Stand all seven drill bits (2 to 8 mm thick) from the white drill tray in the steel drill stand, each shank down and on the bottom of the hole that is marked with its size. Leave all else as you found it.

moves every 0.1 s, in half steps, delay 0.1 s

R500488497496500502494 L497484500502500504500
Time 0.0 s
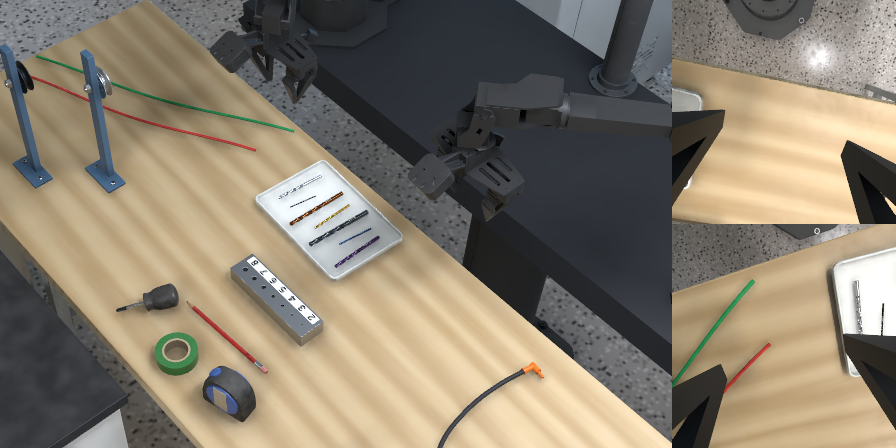C551 R486812575500600501567501426066 L557809514502600500566499425066

R504496493 L486486498504502508500
R513510485495500503483 L470492495508504512500
R527530471492502506500 L442500490513508519500
R543554455492502509486 L418510483518512526500
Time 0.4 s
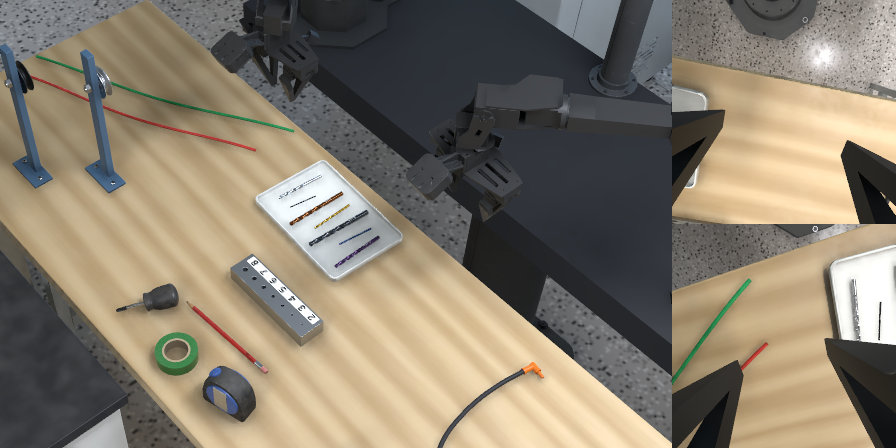C551 R487813574499600500566500425047 L556809514499600501565501424066

R557570446491502511500 L399518477522514529500
R563580441490502512492 L387524475525516532500
R559578440490502512500 L381530473525516532500
R551570441489502509500 L379532473526516535500
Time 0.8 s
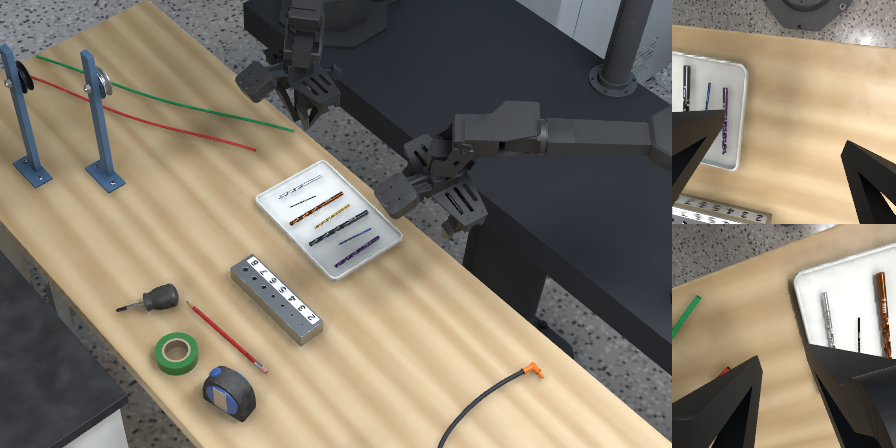C551 R495825566494600496564501423025 L541815511487598514556518419066

R534560450491502508500 L382530476524516534500
R520546462 L389526476524516534500
R507528470 L405518479521512528500
L424508485517510523500
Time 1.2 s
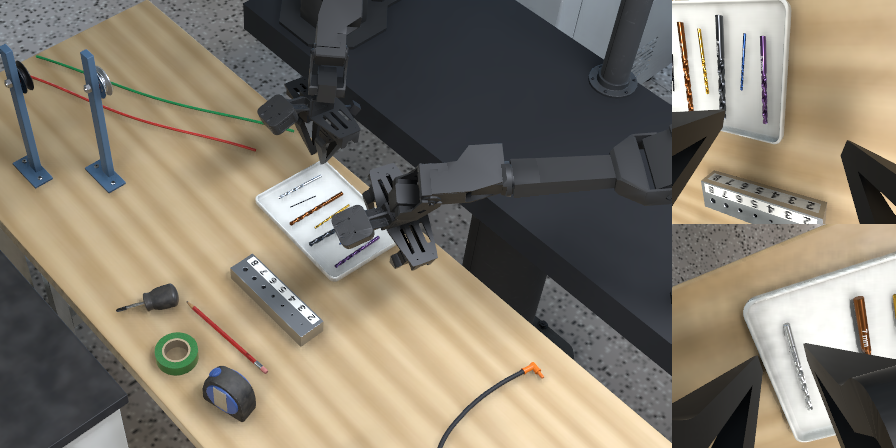C551 R501836560490599494563501422025 L524823507475593528543537417066

R500498484 L447496492513504516500
L467486498
hold
hold
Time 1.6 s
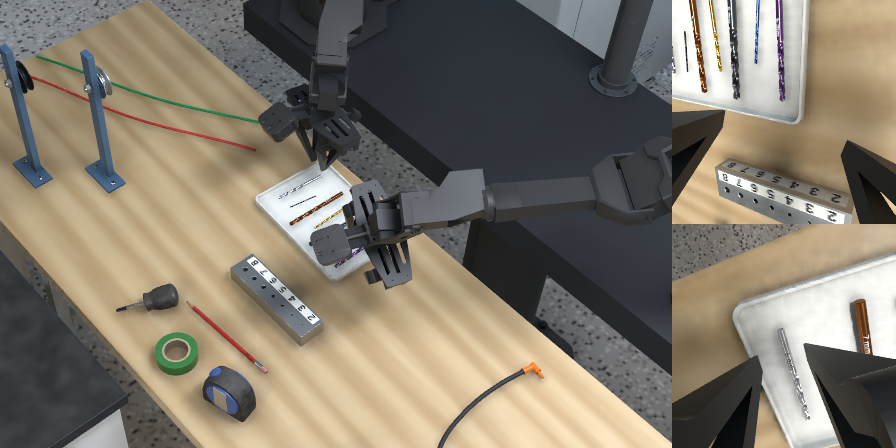C551 R501838559490599494563502422025 L517826505470589534539544419066

R499490489
R495500485497500500500
R489512482499500502495
R487520481
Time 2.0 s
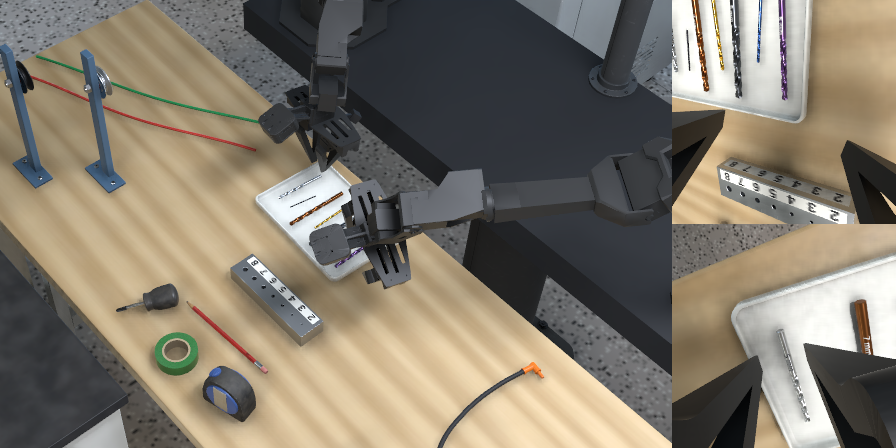C551 R501839559490599494563502422023 L517826505470589535539544419066

R486522483499500502500
R489518488
R494512492500500500495
R497506495
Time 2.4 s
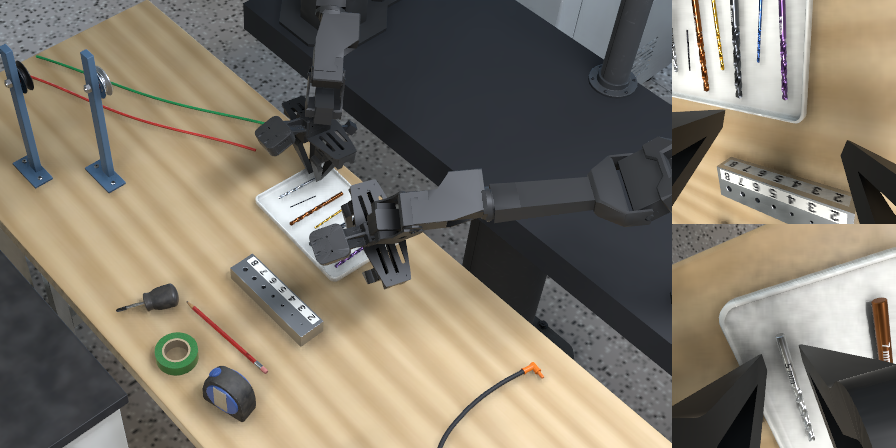C551 R500844558489599496563504422015 L517826505470589535539544419066

R498504496
hold
hold
R500500494497500500485
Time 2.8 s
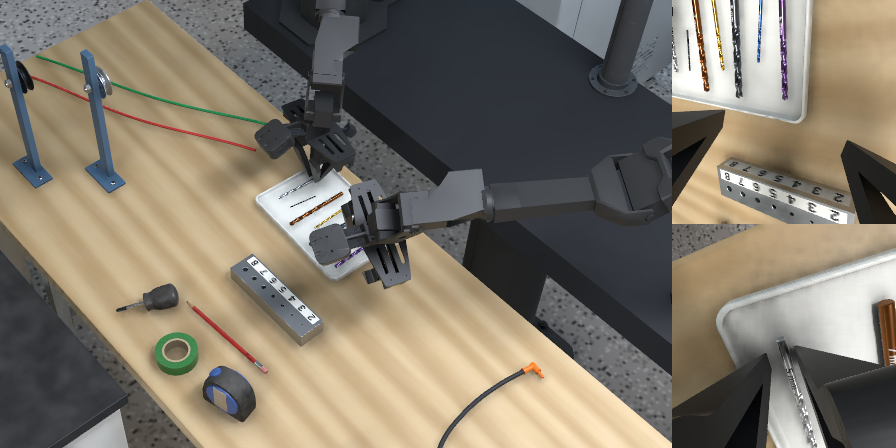C551 R500845558489599497563504422015 L516826505470589535539544419066

hold
hold
hold
R500480494496500502500 L490482505504502508495
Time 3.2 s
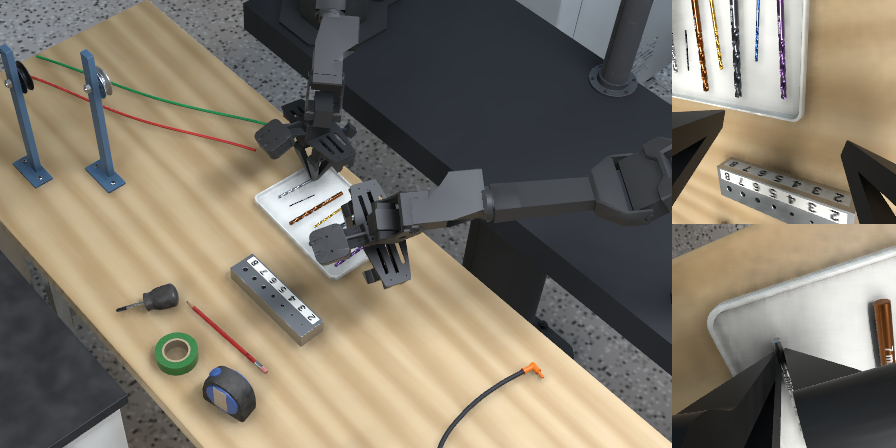C551 R500845558489599496563504422003 L516826505470589535539544419066

R501444490493498502500 L488484511507504511500
R503422479485494505500 L482484521513508516488
R505412454472488511500 L471486534519514521500
R509426437464480517500 L464488545522518527488
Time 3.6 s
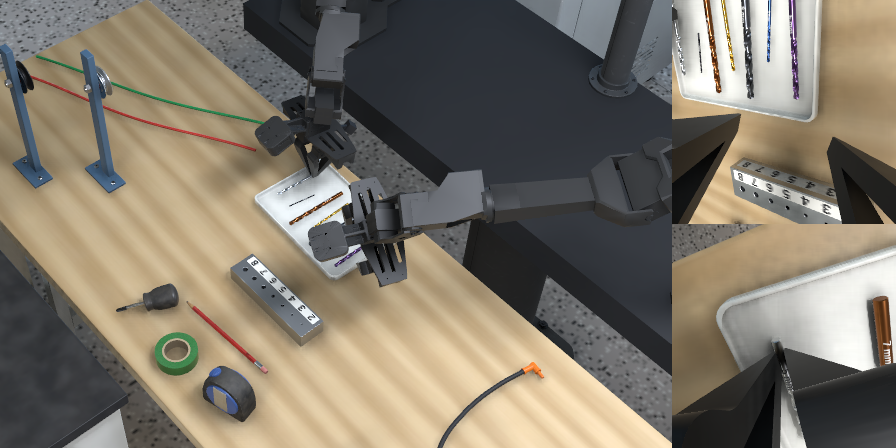C551 R499841557487599494564503424003 L514825508466585540532551420050

R509460431463476521500 L459494557525520529500
R507478430465474523500 L455490562527520530489
R506480429464474524500 L457490563528520529500
R506484431465474523500 L462486557525518526496
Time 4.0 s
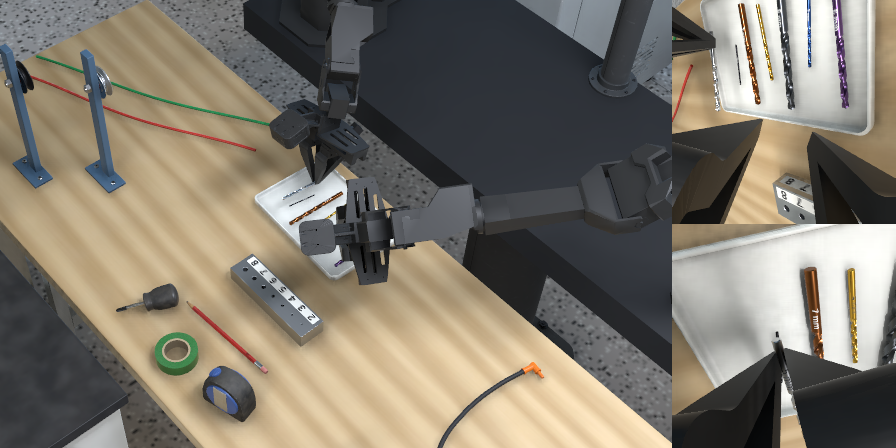C551 R500838548479595477573499431003 L510827516462575554516562424027

R507484433465474523500 L467484545520514522500
R509484434465474523500 L474480530514508517500
R509482434465474523500 L482478519509504511500
R509482437466474524500
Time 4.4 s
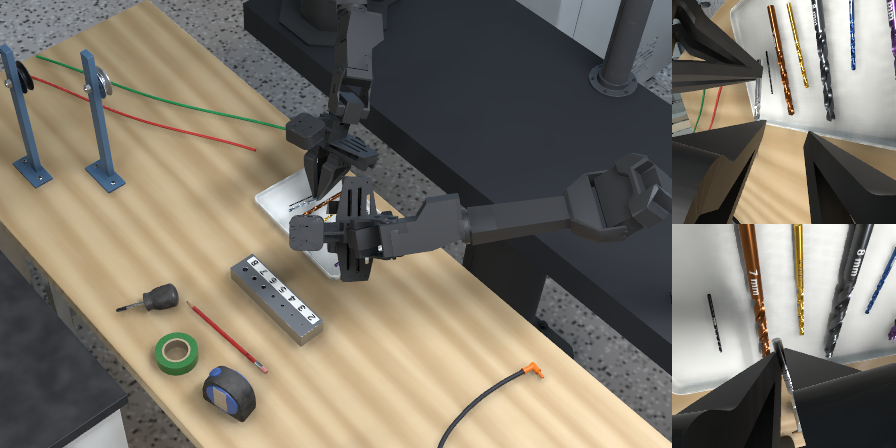C551 R501836538472586457581497442003 L506829522461566564505571430023

R509482440468474522500 L490476505
R508484447472476521500
R508484457477480517500
R506486471484486513500
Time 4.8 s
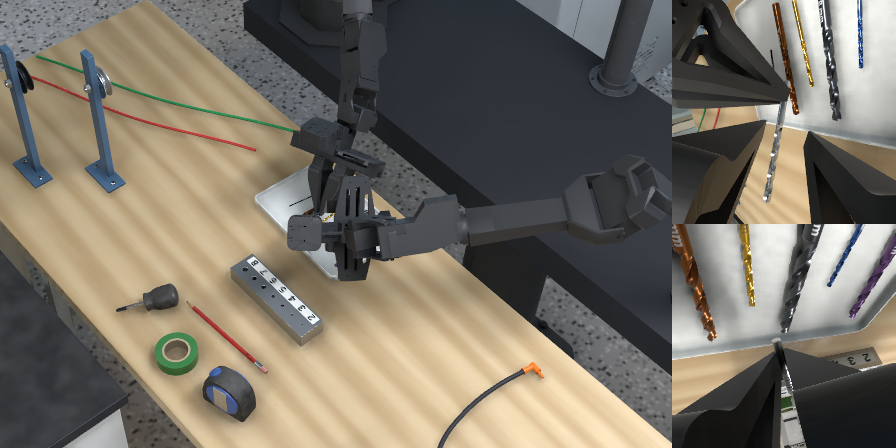C551 R502835529469574440588498452003 L505829522460565565505572430023

hold
hold
hold
hold
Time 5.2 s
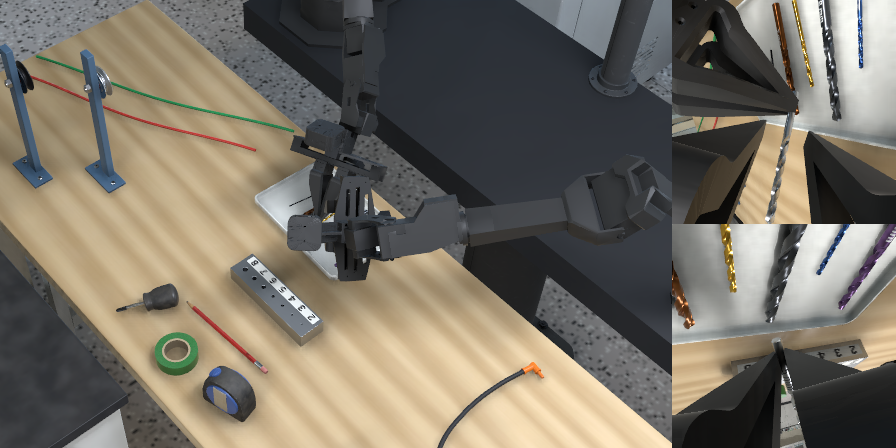C551 R502834526469570436590500456003 L505829522460565565505572430023

R505492497 L482482503500502506500
L471488504498502506497
L466492506
L469490508
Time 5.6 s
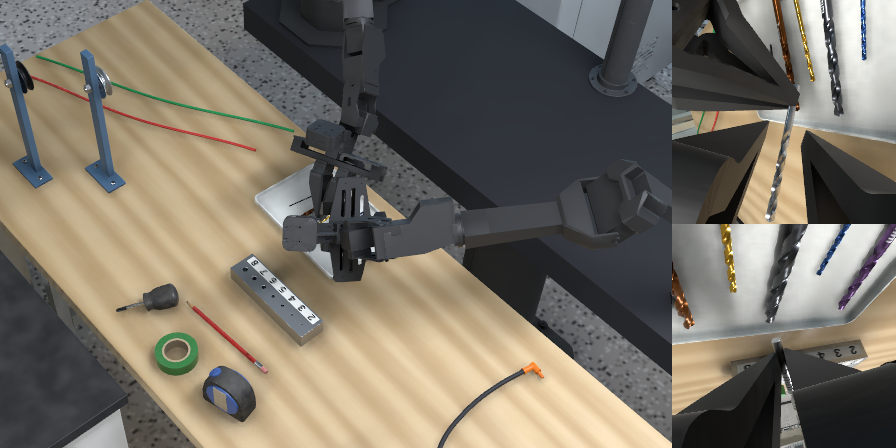C551 R502834526469570436590500456003 L502830522460566564504571430020

L474486512
L480484512
L482482509
L485480508
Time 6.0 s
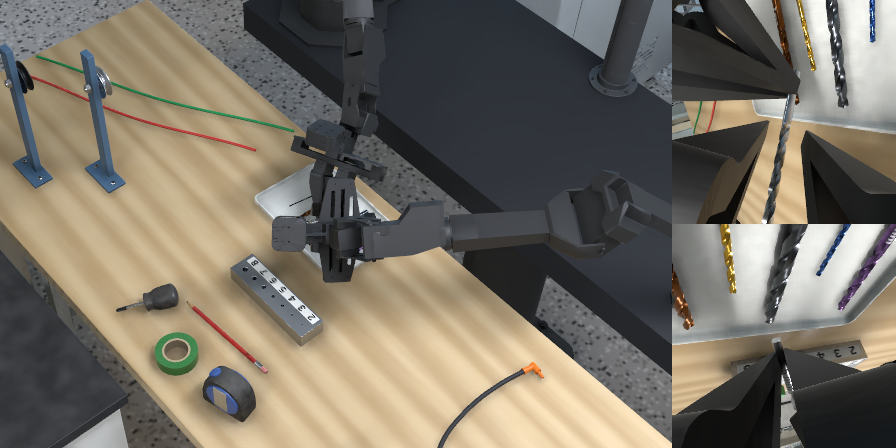C551 R502834526469570436590500456003 L500831523461566564504571430020

hold
hold
hold
hold
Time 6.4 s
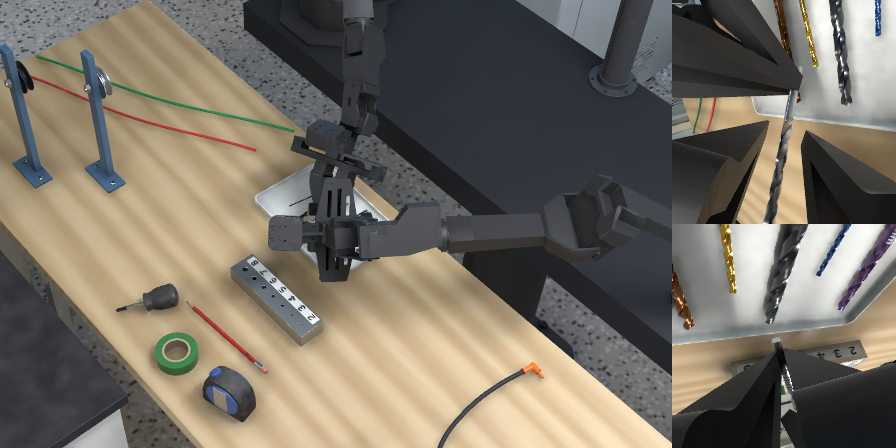C551 R502834526469570436590500456003 L499831524461566564504571429020

L495478503500500506480
hold
hold
hold
R504490495497498500513
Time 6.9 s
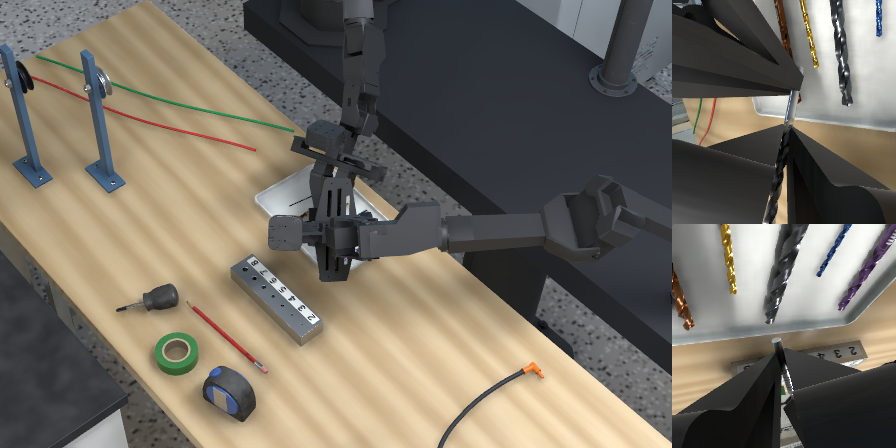C551 R502834526469570436590500456003 L499831524461566564504571430003

hold
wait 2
R504486498 L494476500
R505464507496498499500 L491470489496500507500
R505444512496498499508 L485462474491498511500
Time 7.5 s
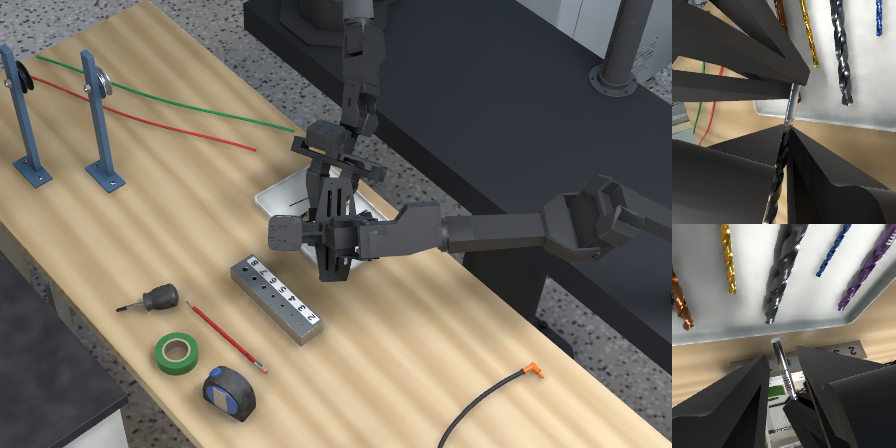C551 R502835526469570436590500456016 L499831524460566564504571429003

R496444505498494496500 L483442464483496517500
R485454490502490494511 L479426456474492525500
R470472480508488494500 L478420452466492531500
R458474472508490491508 L478410452462492536500
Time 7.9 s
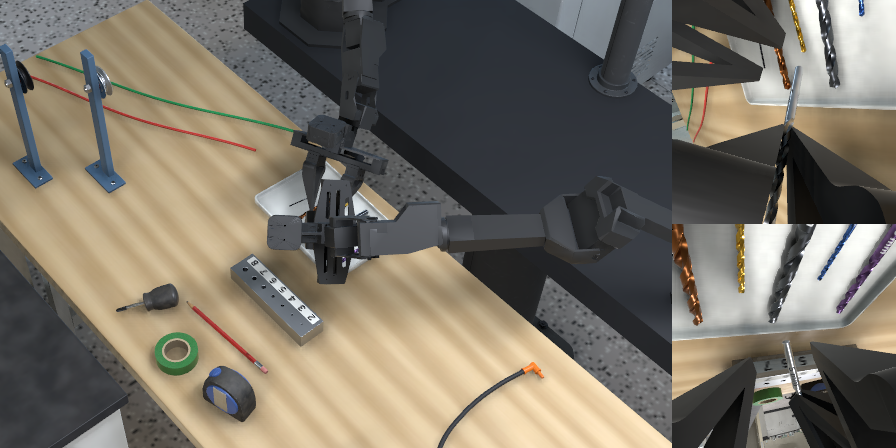C551 R502833528473573438592502462032 L497831519457570556503564423003

R458484469512490489500 L479418453460492534500
R459492471513490488510 L481430455459490533500
R459492465513488488500 L482434456460490532500
R456490462516486487511 L482432456459490533500
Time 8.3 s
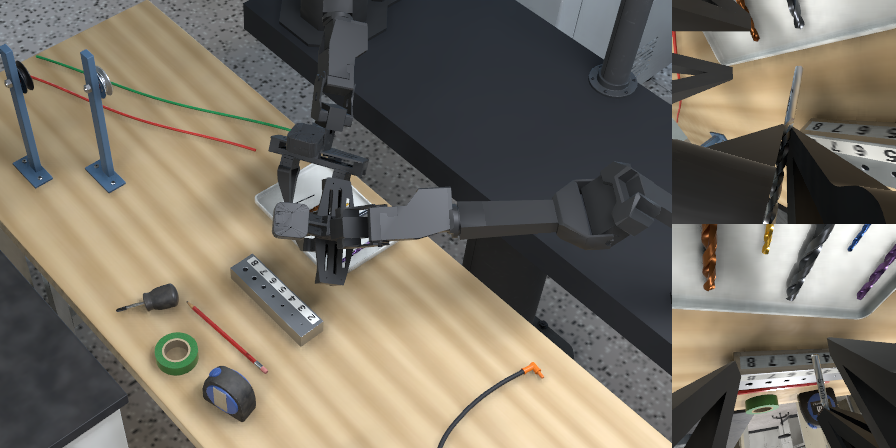C551 R496833525479579442595502469050 L494827512446574541499548412003

R447490460518482489500 L481430455460492534500
R444490461519482487505 L481428455460492534500
R450488466515484489500 L481428455459492533500
R464486472509490489500 L479432456460492532500
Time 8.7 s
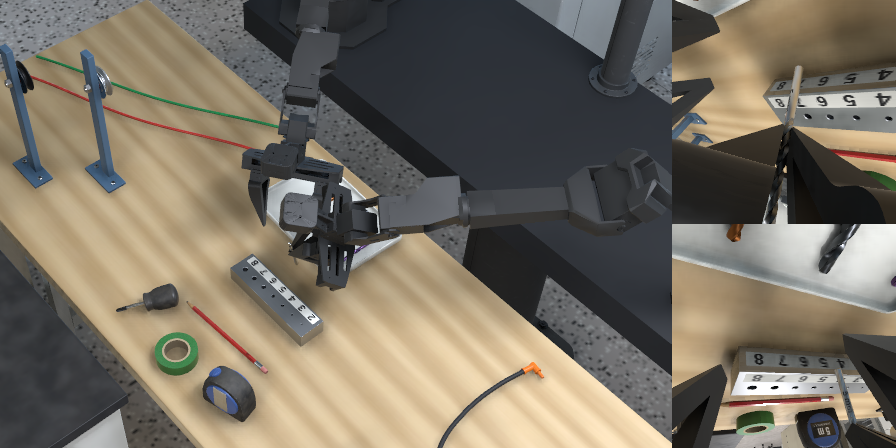C551 R487835519490587452598500481066 L491826503434573519499525403003

R481482479504494493500 L480452462464494527500
L479474469468496522500
L477478478477496517500
L475478489486498514500
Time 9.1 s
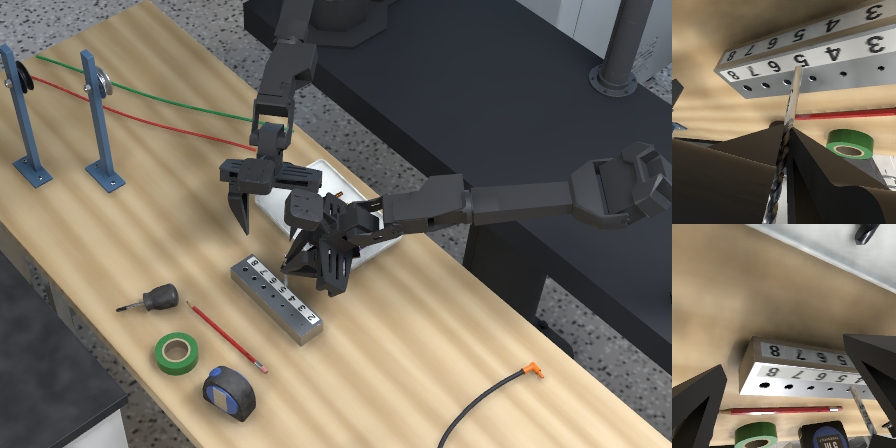C551 R484835518496590456599497484066 L489826497426568503502506400003

L479484497
L480478502
hold
L489472504
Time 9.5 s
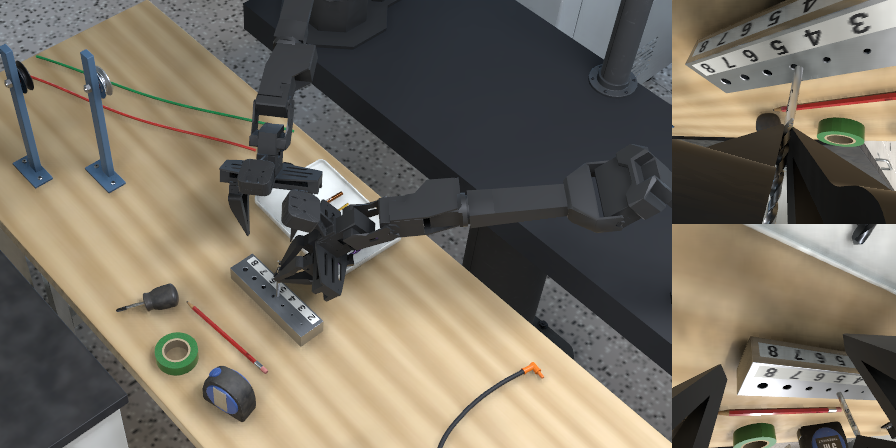C551 R484835518496590457599497484066 L486827495425566499502502400003

hold
hold
L490478502
L490484502500502506500
L490490502
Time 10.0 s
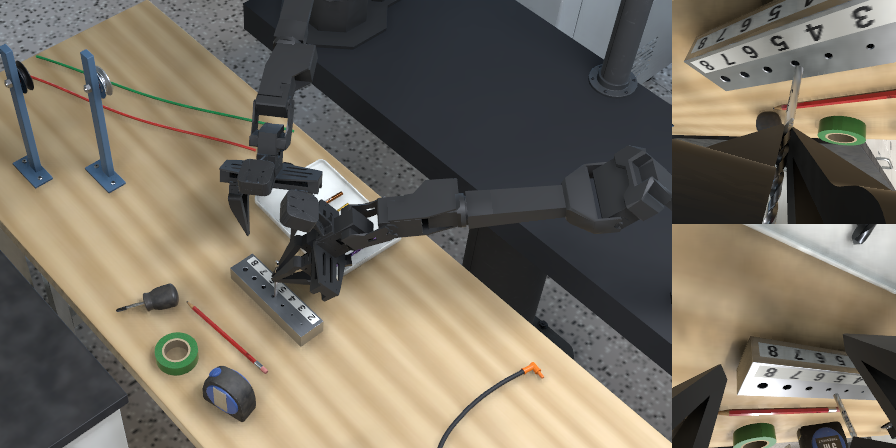C551 R484835518496590457599497484066 L486827495425566499502501400003

L489490504502504504500
L487490502502502504500
L489494501
L492496501
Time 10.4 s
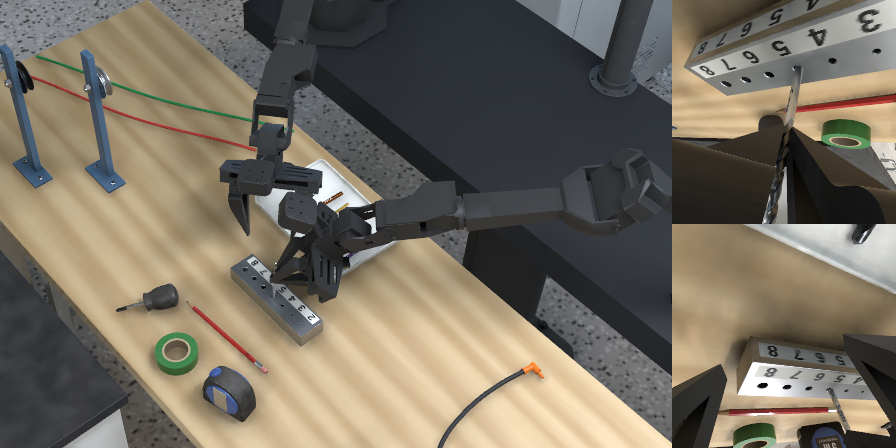C551 R484835518496590457599497484066 L485829496425566501501502400003

hold
L492482501
L492484501
L490486499
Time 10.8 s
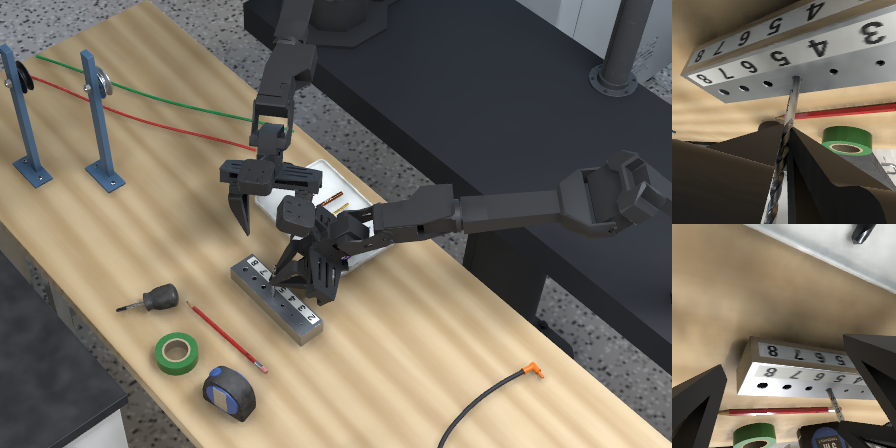C551 R484835517496590456599497484066 L485831496425566501501502400004

hold
hold
hold
hold
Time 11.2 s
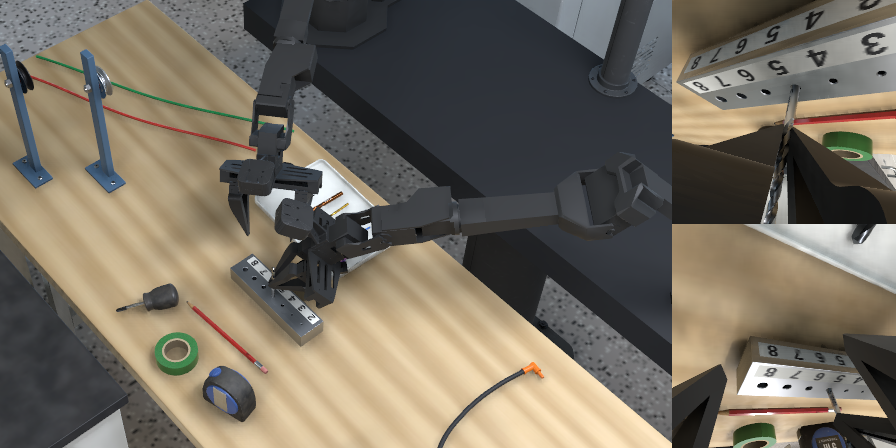C551 R484835517496590456599497484066 L485832496426567501501502400004

L493454502499498510500
L495442503500498513500
L496466505498498509500
L496492505499500504500
L495502503500500500500
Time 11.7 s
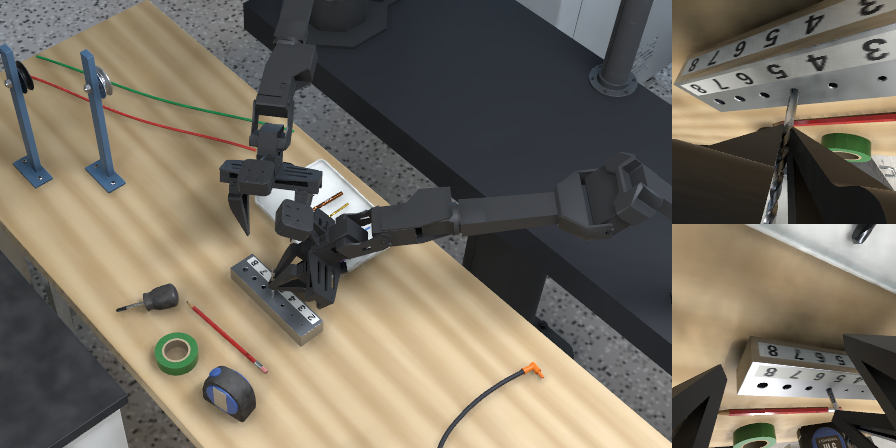C551 R484835517496590456599497484066 L485833496425566500502502400004

L495510503500500497500
L495510503
L497510503500500497500
hold
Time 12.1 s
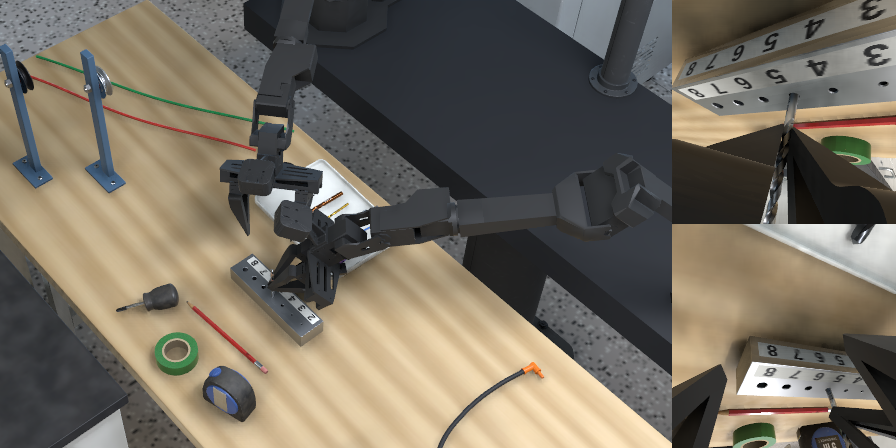C551 R484835517496590456599497484066 L484834496426567499502501400004

hold
L497472503501500508500
L496448505500500516500
L498472506499500510500
L500502506500500503500
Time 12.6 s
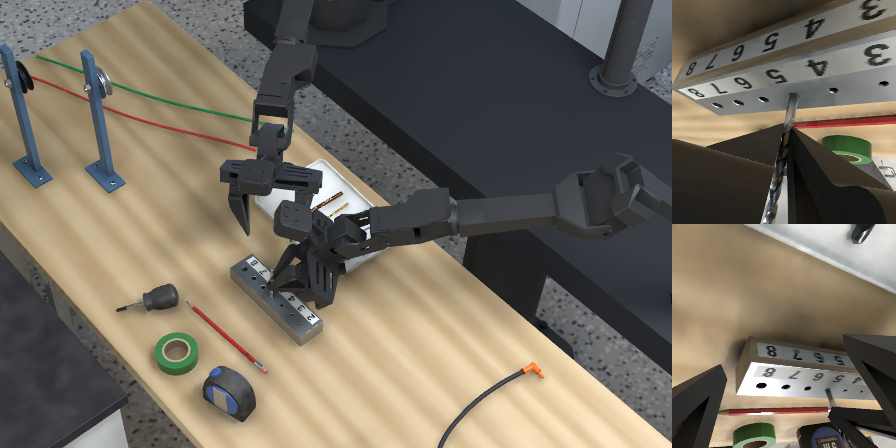C551 R484835517496590456599497484066 L484833496425566499502501400004

L500508506500502500500
L500510506500502497500
hold
hold
L499474507501500508500
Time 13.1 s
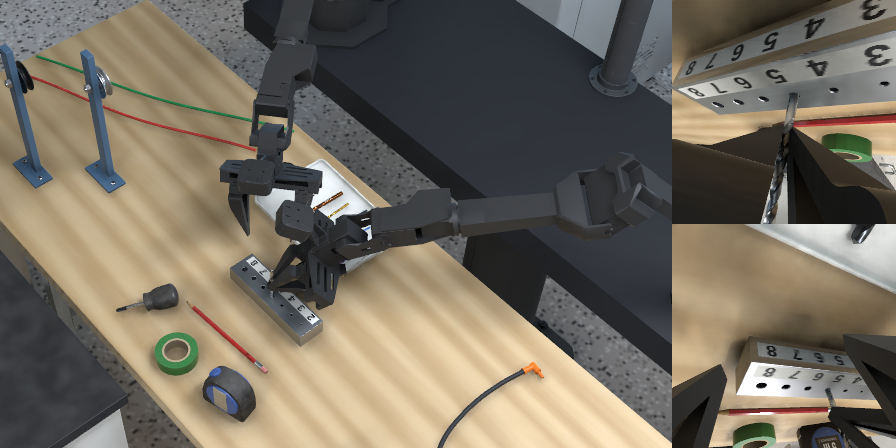C551 R484835517496590456599497484066 L484833496425566499502501400004

L499450507501502514500
L499474507499502510500
L499508507500502503500
L499516507501500498500
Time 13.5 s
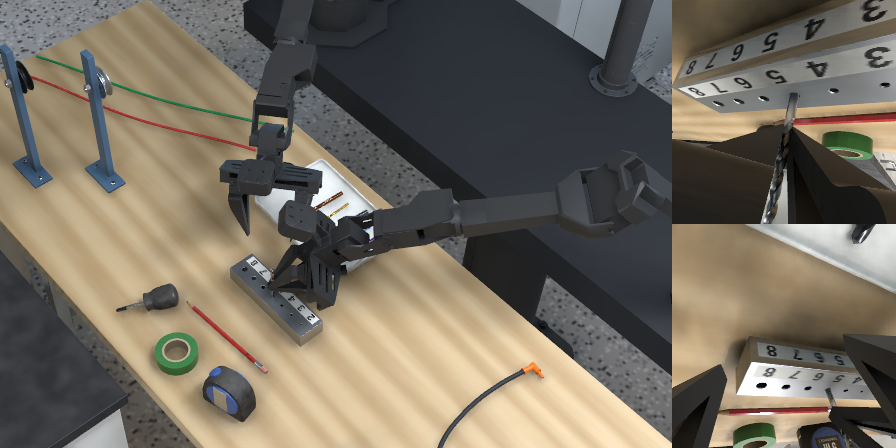C551 R484835517496590456599497484066 L484833496423564500501501400004

hold
hold
L494462500499500507500
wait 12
L494464500499500507512
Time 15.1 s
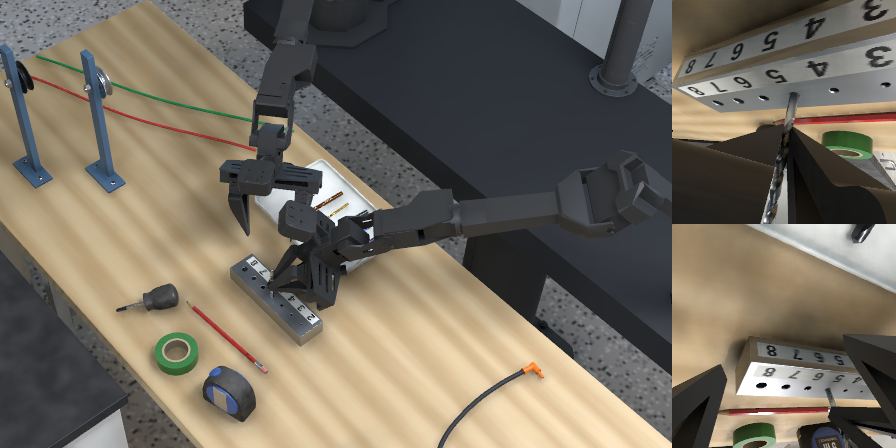C551 R484835517496590456599497484066 L484833496423564499501501400004

hold
hold
hold
R503472497496502502496 L502454501502500504500
R510458506497508500500 L517434504501502508500
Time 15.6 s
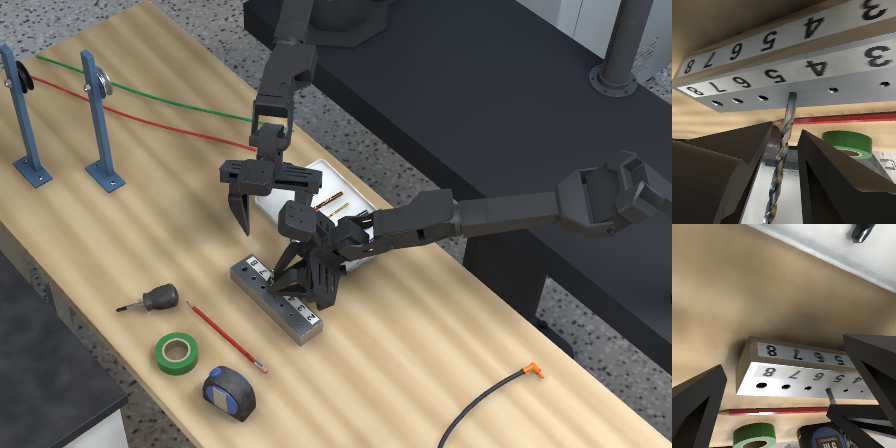C551 R484835517496590456599497484065 L484833496423564499501501400016

R526450519501516498491 L538418498501502511504
R544448535505524497500 L558394484
R559444545510530495491 L563388469501498514505
R567448551515532495500 L558404460
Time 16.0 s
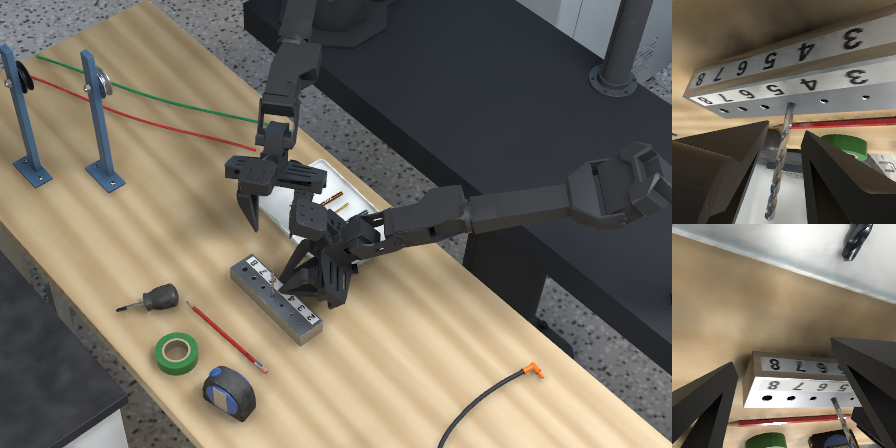C551 R487835522493592462596496473045 L491830496423564501500500400022

R567454554518534494491 L543422465
R566456556518536494500 L524436478
R566458556518538491491
R567460557518538491500
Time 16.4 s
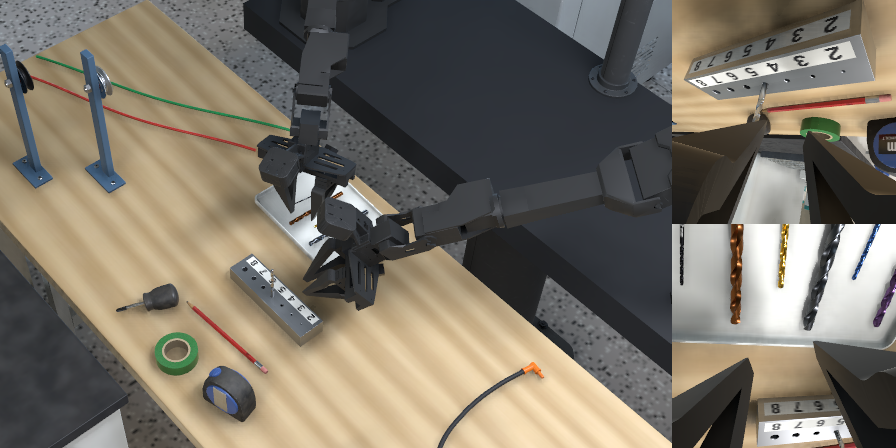C551 R498834531491597477588497453027 L498826491423564499502501400022

R567474557521536491492
R567492557522534493500
R557508544519528493500
R540516521511520493500
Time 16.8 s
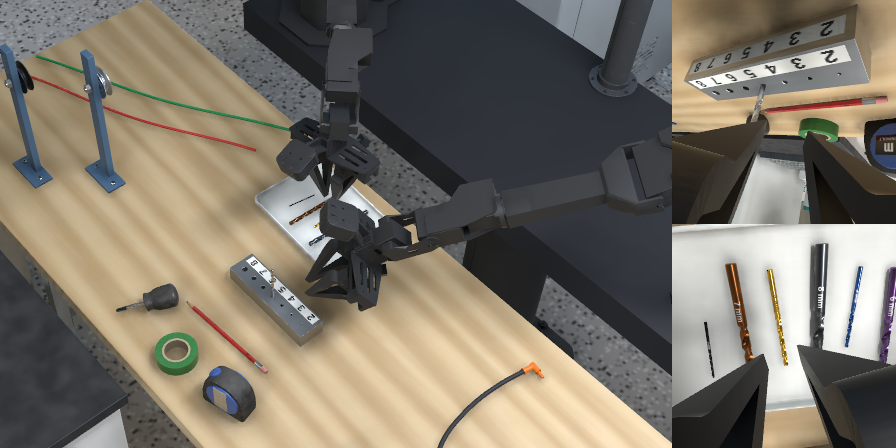C551 R508835539492599491577501436018 L498826491423564499502501400022

R523518501
R508516494
hold
hold
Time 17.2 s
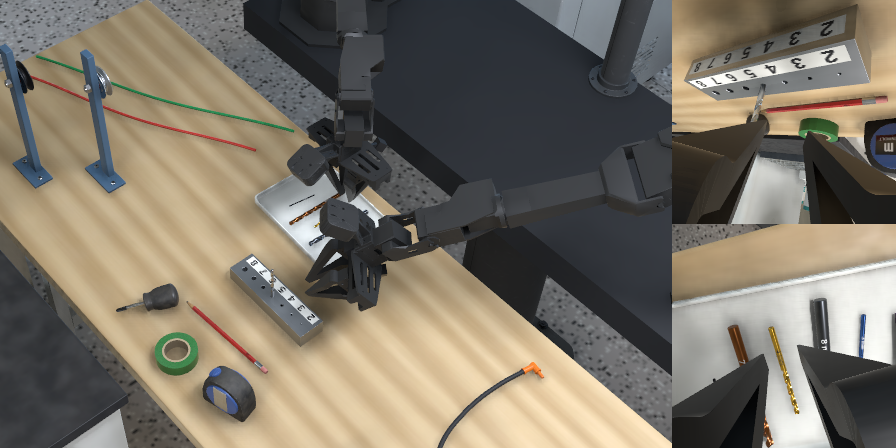C551 R513840542494600499572503430018 L498826491423564499502501400022

hold
R497500495494500500500
R492514501496500502497
R490522502
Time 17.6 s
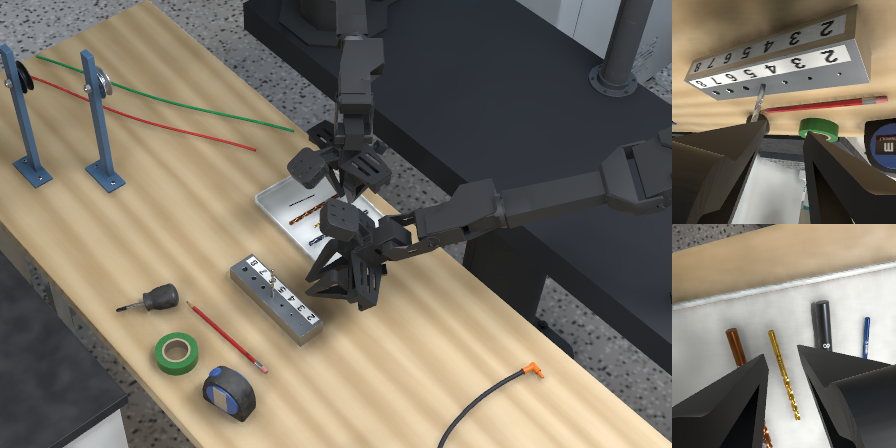C551 R513840542494600498572503430018 L498826491423564499502501400022

R490520502
R491514498
R493508496
R494504498
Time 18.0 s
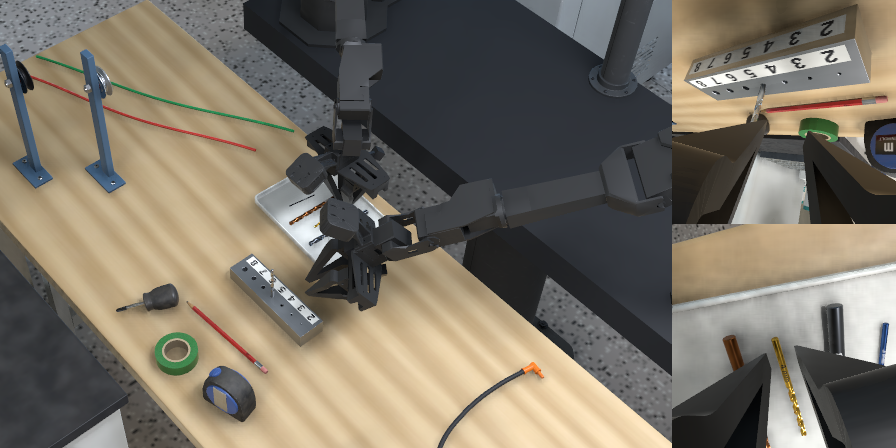C551 R512844542494600498572503430015 L498826491423564499502501400022

R494504498
hold
hold
R495486493494500500500
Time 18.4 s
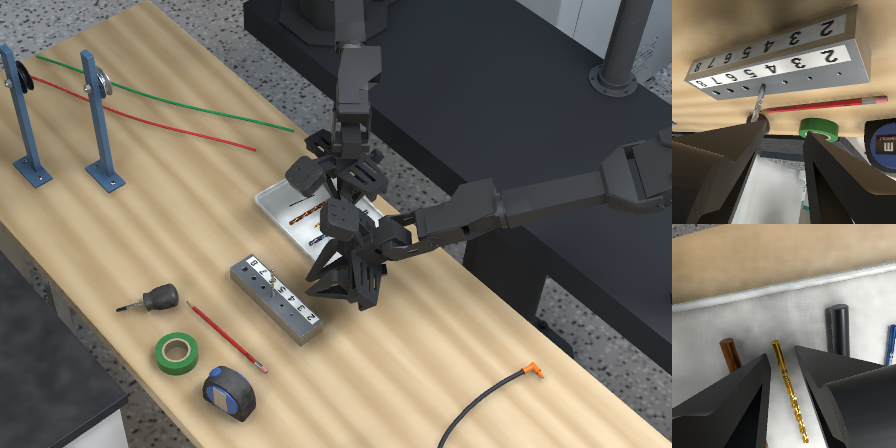C551 R512845542494600498572503430015 L498826491423564499502501400022

R496474489493500502485
R496472489
hold
R499472492493500499500
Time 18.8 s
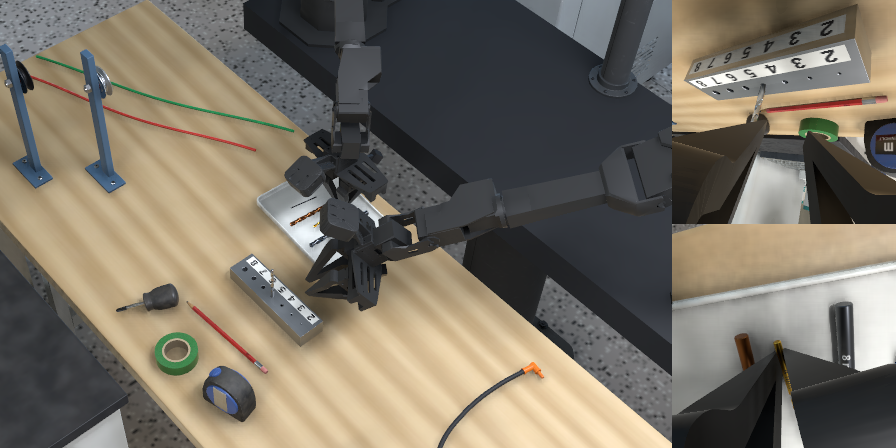C551 R511845542493600498572503430003 L498826491423564499502501400022

R501468490
R500444487490498499500 L496440502505502510500
R500420484486496501500 L496438505511506509500
R499406473476490503500 L499454510520510501500
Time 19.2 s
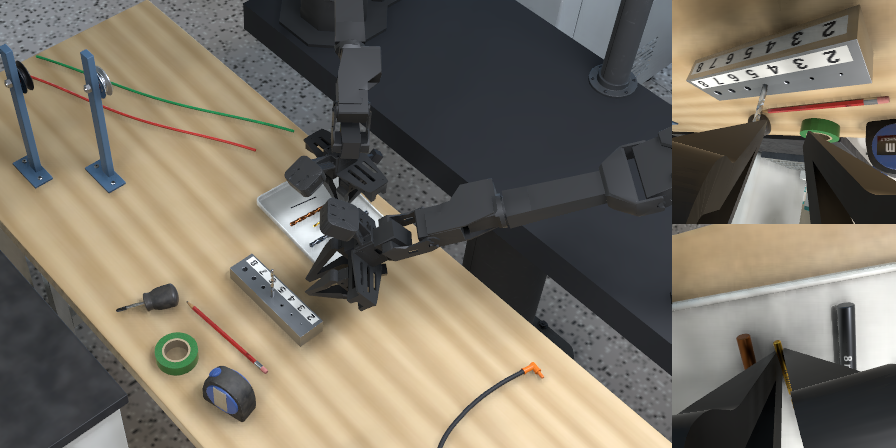C551 R511844543493600498572504431003 L499826492423564502500503400022

R497404461466484506500 L501470514527510496500
R493416449457478508500 L503474518535512493500
R490430450455476509500 L505478525537514490500
R489436451455474509500 L505480531540518490500
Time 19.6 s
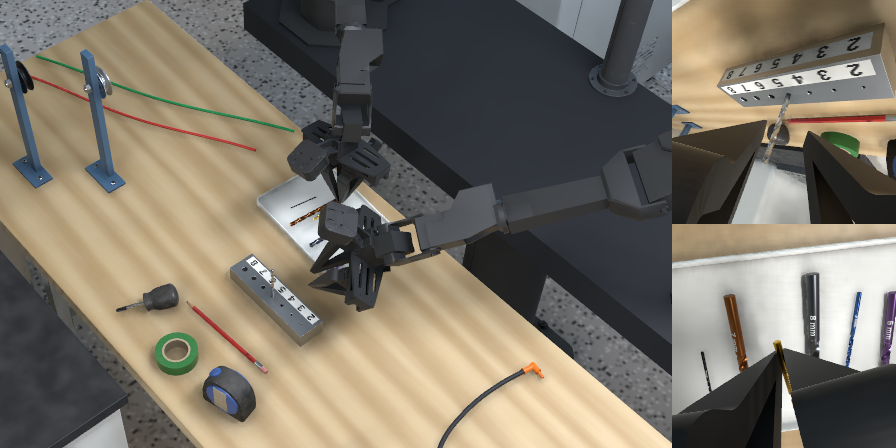C551 R510836537491598481579496439003 L500826495428568518492518402022

R490438453455474509500 L506478534540518490500
R489436451455474509500 L506476536539520491500
R486436451455476509500 L506476536539520491500
R485436450454476508500 L506476536539520491500
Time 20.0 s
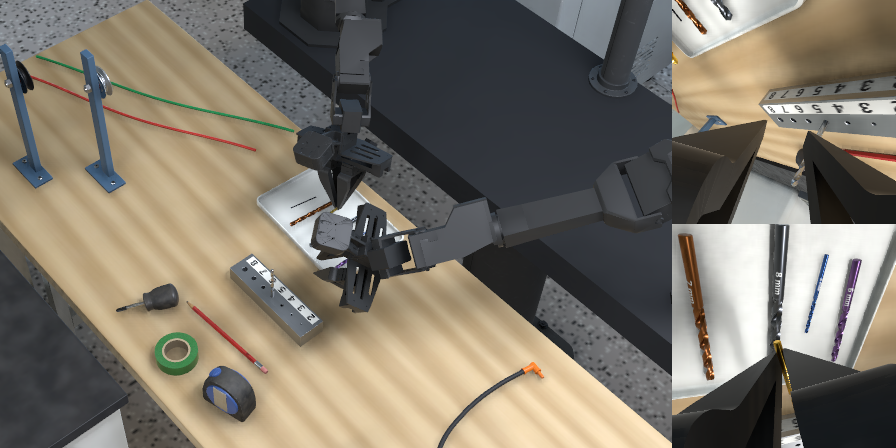C551 R509833530490592461588489453003 L503826501438567540484539409022

R486436451454476508500 L506476536541520492500
R488434453454476508500 L506474536541520492500
R491436455457478508500 L506474536541520492500
R494440464464482506500 L507472535539520491500
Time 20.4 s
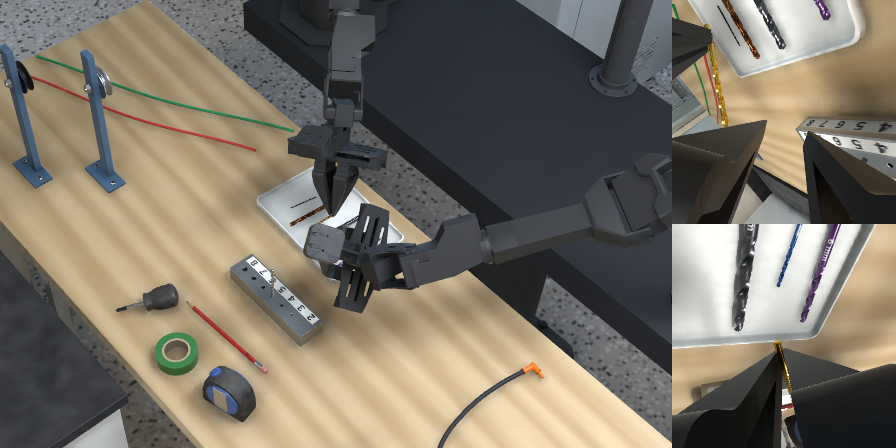C551 R507830524492583444593486467003 L505826506447562558479557420022

R495444472471488504500 L509472536539520491500
R496448480 L508472533538520493500
L508470531535518493500
R498454493 L505472525529514496500
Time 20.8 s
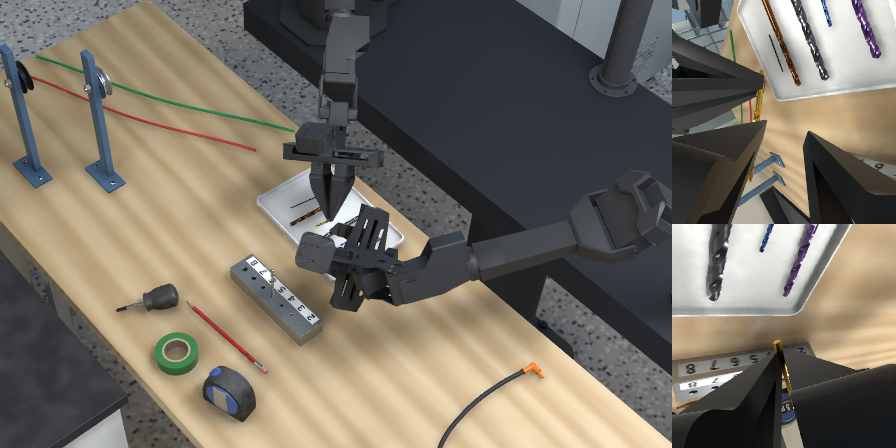C551 R507828520495576435596485475003 L507825512460550577476575438022

L503472518523510498500
hold
hold
hold
